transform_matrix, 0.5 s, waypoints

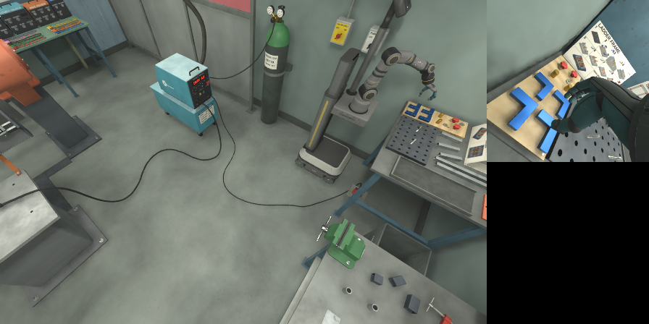R 412 217 334, 0 0 -100, 100 0 0, 47, tips 13 9 104, 18 69 105, 3 69 105. Base. Camera 150 -1578 1325, -36 43 -83, 78 62 -2
matrix: -0.001 1.000 0.001 0.412 1.000 0.001 -0.002 0.217 -0.002 0.001 -1.000 0.334; gripper: 0.047; thumb: 0.013 0.009 0.104; index: 0.018 0.069 0.105; middle: 0.003 0.069 0.105
base: 0.000 0.000 0.000

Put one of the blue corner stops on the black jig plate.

matrix: -0.001 1.000 0.000 0.431 1.000 0.001 -0.001 0.189 -0.001 0.000 -1.000 0.236; thumb: 0.013 0.011 0.104; index: 0.018 0.068 0.105; middle: 0.003 0.068 0.105
